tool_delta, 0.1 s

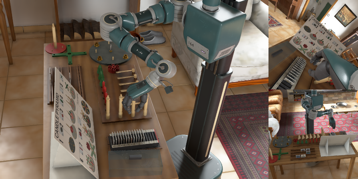R 46 978 1072, -13 99 -4, -96 -14 -26, 20, tips 15 29 124, 24 64 126, 6 65 125, -10 39 64, -22 39 59. Base. Camera 1155, 3 63 78, 100 -5 0

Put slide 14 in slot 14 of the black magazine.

R462541471501500502500t500500500i500500500m500500500r500500501l500500500 B500500500
